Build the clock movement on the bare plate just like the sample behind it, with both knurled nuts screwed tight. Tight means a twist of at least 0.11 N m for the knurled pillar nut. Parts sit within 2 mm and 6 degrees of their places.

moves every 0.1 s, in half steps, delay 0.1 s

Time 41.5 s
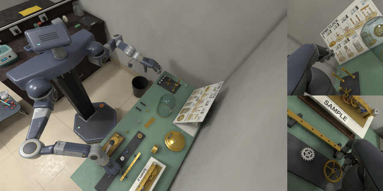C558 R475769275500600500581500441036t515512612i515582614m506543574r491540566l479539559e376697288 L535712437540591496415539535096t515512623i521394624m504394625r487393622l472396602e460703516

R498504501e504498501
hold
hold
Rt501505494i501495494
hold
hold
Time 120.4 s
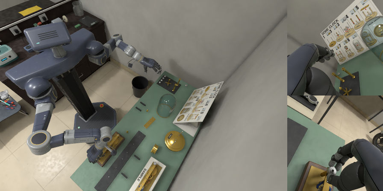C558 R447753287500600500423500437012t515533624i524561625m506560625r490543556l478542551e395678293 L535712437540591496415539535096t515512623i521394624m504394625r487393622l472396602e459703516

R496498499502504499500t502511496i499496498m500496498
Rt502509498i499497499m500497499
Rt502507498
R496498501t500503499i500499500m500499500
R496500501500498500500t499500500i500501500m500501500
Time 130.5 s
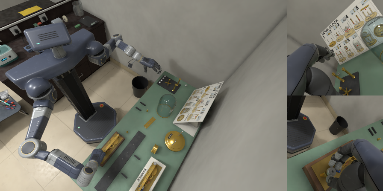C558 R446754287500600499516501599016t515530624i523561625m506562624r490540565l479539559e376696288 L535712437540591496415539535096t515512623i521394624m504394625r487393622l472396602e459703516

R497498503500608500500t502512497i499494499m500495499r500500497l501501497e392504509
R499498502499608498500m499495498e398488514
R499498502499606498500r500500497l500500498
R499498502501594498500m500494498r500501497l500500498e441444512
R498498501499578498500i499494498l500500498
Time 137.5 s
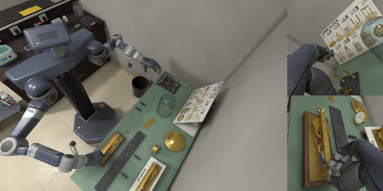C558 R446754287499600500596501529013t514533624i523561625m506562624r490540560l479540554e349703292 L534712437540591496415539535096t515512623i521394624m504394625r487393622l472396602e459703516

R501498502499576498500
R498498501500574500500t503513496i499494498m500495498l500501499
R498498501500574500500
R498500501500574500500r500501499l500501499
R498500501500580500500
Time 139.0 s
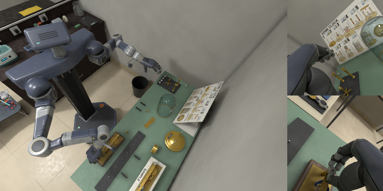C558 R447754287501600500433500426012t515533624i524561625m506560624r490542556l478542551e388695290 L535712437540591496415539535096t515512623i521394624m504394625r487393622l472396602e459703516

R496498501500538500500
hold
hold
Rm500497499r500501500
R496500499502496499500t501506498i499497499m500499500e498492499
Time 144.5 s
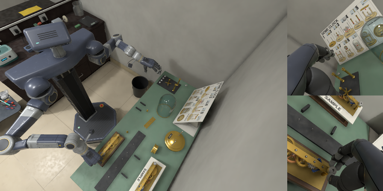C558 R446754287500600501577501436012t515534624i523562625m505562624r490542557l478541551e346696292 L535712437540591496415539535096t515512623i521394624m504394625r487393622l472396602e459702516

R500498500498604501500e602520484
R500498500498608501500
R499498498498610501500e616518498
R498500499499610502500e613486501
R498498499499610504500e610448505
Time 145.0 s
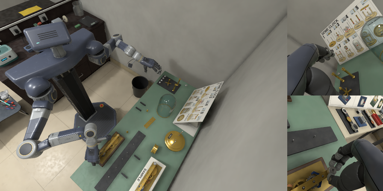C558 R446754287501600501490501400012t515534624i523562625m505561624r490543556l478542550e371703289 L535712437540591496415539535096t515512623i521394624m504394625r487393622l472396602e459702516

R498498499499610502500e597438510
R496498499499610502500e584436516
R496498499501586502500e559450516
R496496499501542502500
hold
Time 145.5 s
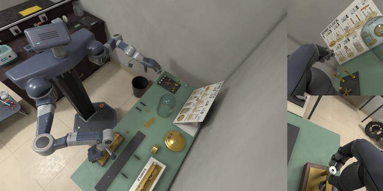C558 R447754287500600500416500445012t515534624i523562625m505561624r490543556l478542550e394689292 L535712437540591496415539535096t515512623i521394624m504394625r487393622l472396602e459703516

hold
R496498499500500500500
Rt501506498i499497499m500498499
R496498499500496500500t499500500i500499500m500501500e501486502
Rt500499500i500502500m500502500e502480501
R496498499500496500500t500498500i500503500m500503500
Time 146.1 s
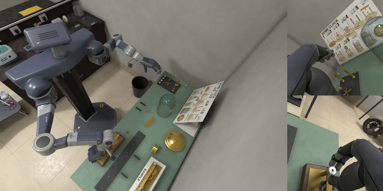C558 R446754287500600500416500445014t515532624i523562625m505561624r490543556l478542550e395687292 L535712437540591496415539535096t515512623i521394624m504394625r487393622l472396602e459703516

R498498501500472500500i500503500e496460501
R498498499500430500500m500501500e476440497
R496498499500402500500i500499500
R496500501502392499500i500499500
R498500501502390499500
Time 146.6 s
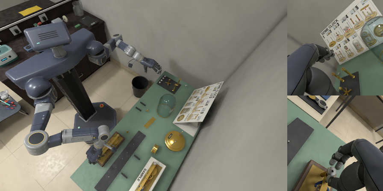C558 R446754287500600500449500414019t515530624i523565625m505564624r490543556l478542550e390677291 L535712437540591496415539535096t515512623i521394624m504394625r487393622l472396602e459703516

R498498501499392498500t500499500i500501500m500501500r500499502l500499501
R498498501499392498500t500498500m500501501e387498492
R498498501499392498500i500502500m501502501r500498506l501498505
R498498501499400498500l501498504
R498498501499416498500l500500504
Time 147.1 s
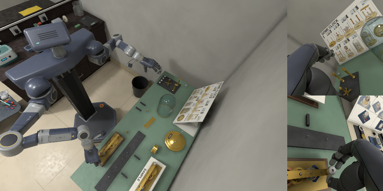C558 R446754287499600500547501412021t515528624i523565625m506565625r490541559l478540552e363674289 L535712437540591496415539535096t515512623i521394624m504394625r487393622l472396602e459702516

R500498500501428498500t500499500r500500502l500500504
R501498498501434498500m500501500r500500502l501500504e457506509
R499498498501440498500r500500502e466514506
R498498499499444498500r500500502
R499498496500444500500r500500502e481530499
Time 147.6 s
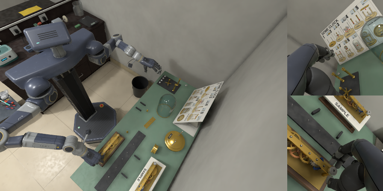C558 R446754287500600501592500461023t515527624i523566625m506566625r490541564l479539559e349673292 L535712437540591496415539535096t515512623i521394624m504394625r487393622l472396602e459702516

R499498498500442500500
R498500501500438500500
R499500502499434498500
R499498502499428498500
R499498502500414500500
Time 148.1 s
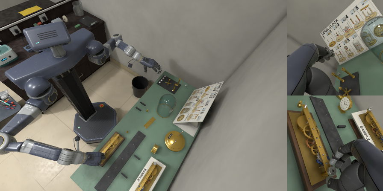C558 R446754287500600500599500516024t514527624i523566625m506566625r490540566l479539559e345688291 L534712437540591496415539535096t515512623i521394624m504394625r487393622l472396602e459702516

R500500500498398501500e577538485
R500500500498392501500
R501500502500390500500e611498487
R499500502500390500500
R498496501498402501500t501504500i500497500m500496500e607486503
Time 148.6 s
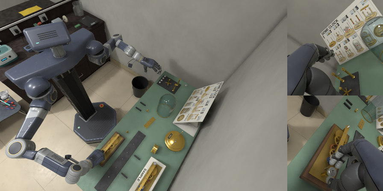C558 R446754287501600500547499588024t514527624i523566625m506566625r490540566l479539559e366697288 L535712437540591496415539535096t515512623i521394624m504394625r487393622l472396602e459703516

R498496501498442501500
Ri500497500m500496500
R496500499499502502500t500498500i500497500m500496500
R498500499499516502500t499500500i500501500m500501500
R498500501498550501500t500505499i500500499m500499499r500500499e451506496
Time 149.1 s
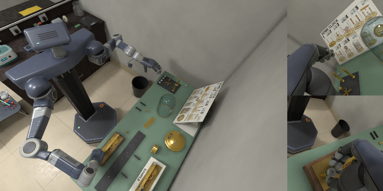C558 R446754287501600501504499600018t515529624i523562625m506562625r490540566l479539559e379695288 L534712437540591496415539535096t515512623i521394624m504394625r487393622l472396602e459703516

R498500501498586501500t501511497i500497499m500497498r500500497l500500497
R496498499500602500500t501514496i499495499m500494498e394508503
R496498501499604498500t502513496i499495499r500500497e396496508
R499498502499606498500m499494498r500500497l501501498
R499498502499602498500t504511497l501501498e421470515
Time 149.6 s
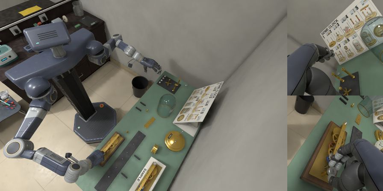C558 R446754287499600499577501564013t513533623i523561624m507562625r490540562l479540557e353696290 L534712437540591496415539535096t515512623i521394624m504394625r487393622l472396602e459702516

R499496502501590498500m499493497r500500497l501501498e448438509
R499498502499578498500t506511498l500500498
R498500501500570500500t505509498m500494498r500501497l500500498e495412506
R498498501500562500500t505506499i500498500m500495499l500500498
R498498501500554500500m500495498r500501498l500501498e520434504
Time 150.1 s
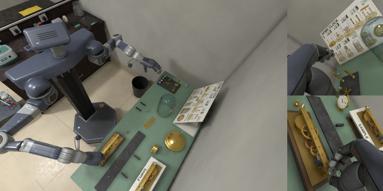C558 R446754287499600500600501499012t512533624i523561624m506561625r490541559l479540553e346680292 L534712437540591496415539535096t515512623i521394624m504394625r487393622l472396602e459702516

R499500502499552498500t506508498i499496499r500501498e513480500
R499500504501548498500t506509497i499494498m500495497l500501499e505516496
R499498504501530498500t507511497m500495498r500501499
R498498501500512500500t505511497m500494498r500501499
hold
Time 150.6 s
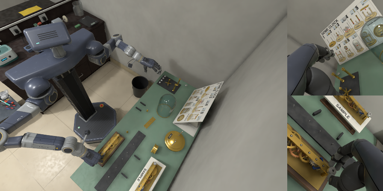C558 R446754287501600500591499458013t514533624i524561625m506561624r490542556l478542551e348674292 L534712437540591496415539535096t515512623i521394624m504394625r487393622l472396602e459703516

Ri498495498m500493497
Rt503508498i499496499m500495498
R499498502500498500500t501502500i500499500m500499500
R499498502500496500500t500499500i501501500m500501500
R498498501500496500500t500498500i500502500m500502500
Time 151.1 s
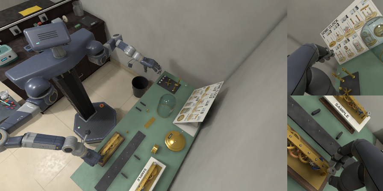C558 R446754287500600500591500458014t514532624i524561625m506562625r490543556l478542551e349674292 L535712437540591496415539535096t515512623i521394624m504394625r487393622l472396602e459702516

R498500501500492500500t501497500i500504500m500503500
R498500501500472500500t501497500i500504500m500504500
R498500501500454500500r500499501l500500501e494502502
R498498499500446500500t500498500i500502500m500502500r500497503l501498502e485542498
R498498499500442500500t500498500m500502500r500498506l500499503
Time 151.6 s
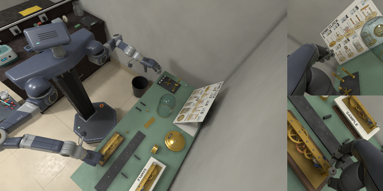C558 R446754287500600500598500482022t515528624i524566625m506566625r490542556l478542552e348674292 L535712437540591496415539535096t515512623i521394624m504394625r487393622l472396602e459703516

R498500501499448498500i499502500l501498505
R496502501499464498500t501498500r500500503
R496502499500482500500r500500502l500500503
R498500499500494500500r500500502l500500502
R498498501r500500502l500500502
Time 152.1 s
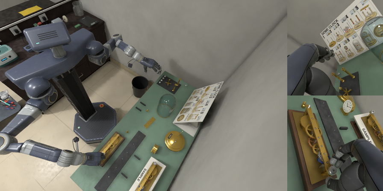C558 R446754287500600500599500515027t515526624i523568625m507568625r490540562l478540557e345688292 L535712437540591496415539535096t515512623i521394624m504394625r487393622l472396602e459702516

Rr500500502
Rt500504500i500497500m500495500r500500503l501500501
hold
Rm500495500l500500501
Rt500503500i500497500m500495500
Ri500497501m499500500
Rt500503501i500497501m500501500
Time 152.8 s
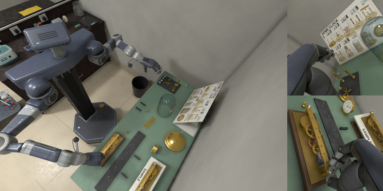C558 R446754287500600500599500515018t515530624i523564625m507563626r490540566l479539560e345688292 L535712437540591496415539535096t515512623i521394624m504394625r487393622l472396602e459702516

Rt500503500i500496500
Rt500504500i500499500
hold
Rt501511497i499492498m500494498r500500498l500500499
Rt502521492i498486495m499489495r500500497l501500497
Rt502522491i498486495m499488495
R498500501500508500500t502520492m499490496r500500497l501501497
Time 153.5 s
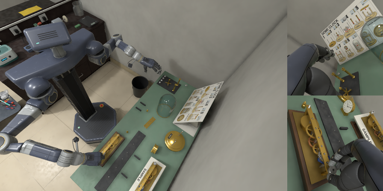C558 R446754287500600500599500515012t516535624i524561626m506562625r490540564l479539558e345688292 L535712437540591496415539535096t515512623i521394624m504394625r487393622l472396602e459702516

R498498501500522500500i498488496r500500497e498470501
R498498501500534500500r500500497l500500498
R498500501500538500500m500491496r500500497l500500498
R499498502500538500500r500500497l500500498
R498498501500538500500t505519493l500501498e518444503
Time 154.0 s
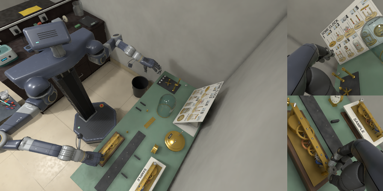C558 R446754287500600500599500490011t513535624i525561625m506562625r491540560l479540554e345680292 L534712437540591496415539535096t515512623i521394624m504394625r487393622l472396602e459702516

R498498501500538500500t506520492i497487496m500490496r500501498l500501498
R498498501500538500500t508524490i496486495m500488495l500501498e515488500
R498500501500540500500t509526488i496485494m500487494r499501498e503520495
R498500499500540500500t508528487m499485493r499501499l500501499
R497498497498540501500
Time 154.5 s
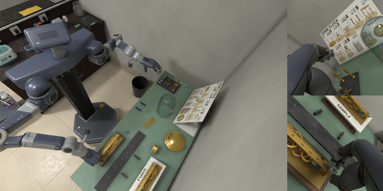C558 R446754288500600501590500456010t513536623i524559625m506563625r490541557l478541552e348674292 L535712437540591496415539535096t515512623i521394624m504394625r487393622l472396602e459702516

R497498497498540501500t509527488r500502499
R497498497500540500500
R497500497500540500500
R495500497500540500500e531508493
R495498497500540500500
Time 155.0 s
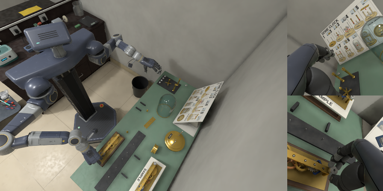C558 R446754288501600500566499425010t512536623i524559625m505563625r490543556l478542551e354679290 L535712437540591496415539535096t515512623i521394624m504394625r487393622l472396602e459702516

R494500495501540502500
R494500495501540502500t511527487
R493498496501540502500
R493500496501540502500e545504497
R493500498501540502500
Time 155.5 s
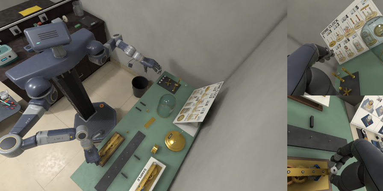C558 R446754288501600500540500408010t512536623i524559625m505563625r490543556l478542551e361682288 L535712437540591496415539535096t515512623i521394624m504394625r487393622l472396602e459702516

R496498499501540502500t512528487i496485493
R496500499501532502500t507514495i498492497m501493497
Rt501500500i500499500m500500501
R494498500501506502500t501499500i500502500m500501500
Rt502498500i500503500m499503500
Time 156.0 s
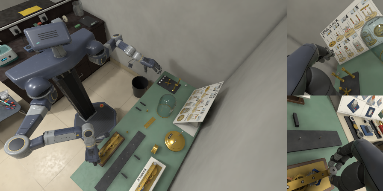C558 R446754287501600500516500401012t510534623i525560625m505563626r490543556l478542551e370683288 L535712437540591496415539535096t515512623i521394624m504394625r487393622l472396602e459702516

Rt502497500i499504500m500504499
Rt502491500i500507500m500508500r500499502l500499501
R498500501500500500500t503490501i499510500r500497503l501498505
Ri499507500m501504500r500498506l500499503
Ri499503500m501501500r500499504l501497504
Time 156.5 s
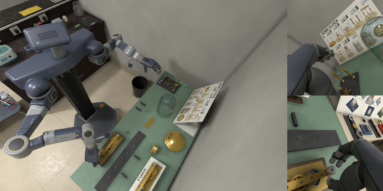C558 R446754287500600500515500401031t513524624i524571625m505571625r490541559l479540554e370683288 L535712437540591496415539535096t515512623i521394624m504394625r487393622l472396602e459702516

Rt501499500l501498503
Ri500499500r500500502
Rr500500502l500500502
Rr500500502
Rr500500502l500500501
Rr500500502l500500501
R498500501500478500500t501502500i500499500m500499500
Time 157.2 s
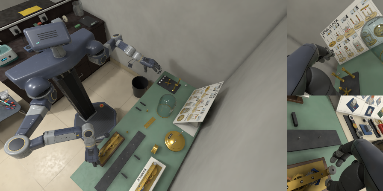C558 R446754287500600500515500401033t515523624i524571625m506571625r490540564l479538558e370683288 L535712437540591496415539535096t515512623i521394624m504394625r487393622l472396602e459702516

R498500501500440500500t501512498i499494499m500495499r500500499l500501499e440484503
R496498501500414500500t501503500i500498500m500499500r500500501l500501501
R496498501500406500500t501512497i499493498m500494498r500500499l501501499e414474513
R496498501499422498500t500496501i501500501m500500501r500500501l501500501
R498498499499452498500t500504500i500498500m500498500r500500499l501500500
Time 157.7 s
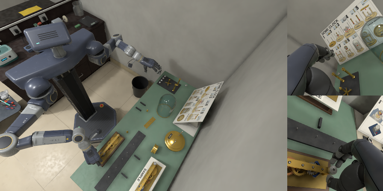C558 R446754287499600500565501424022t516530623i523567625m506568624r490540565l479539559e355679289 L534712437540591496415539535096t515512623i521394624m504394625r487393622l472396602e459702516

R498498499501478498500t499493502i501502501m500502501r500500501l500500501
hold
hold
R498498501500500500500i500501500
Rt500506500i500495500m500496500
